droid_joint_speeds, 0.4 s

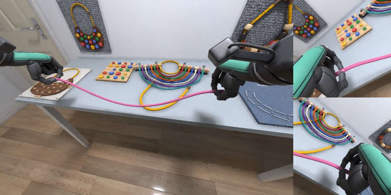R joints 79 49 -42 137 52 -105 63, 480 -133 161, 13 3 -99, 99 2 13, 0, tips 17 37 106, 19 54 109, 6 45 63, -10 43 56, -22 42 51. L joints 65 110 -38 119 96 -54 19, 488 421 162, 8 -2 -100, -100 1 -8, 0, tips 18 -38 105, 19 -55 108, 7 -45 63, -10 -43 56, -22 -42 51. Torso joints 124. Base. Head 10 27. Camera 218 16 378, 70 16 -69, 17 -98 -5

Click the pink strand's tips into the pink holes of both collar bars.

[-0.10, 0.33, 0.36, -0.05, 0.45, 0.57, -0.50, 1.00, 0.000, 0.000, 0.000, 0.000, 0.000, 0.000, 0.000, 0.000, 0.000, 0.000, 0.000, 0.000, 0.000, 0.000, 0.000, 0.13, -0.19, 0.13, -0.03, 0.35, -0.09, -0.42, 1.00, 0.000, 0.000, 0.000, 0.000, 0.000, 0.000, 0.000, 0.000, 0.000, 0.000, 0.000, 0.000, 0.000, 0.000, 0.000, -0.001, 0.000, 0.000, 0.000, 0.00, 0.00]
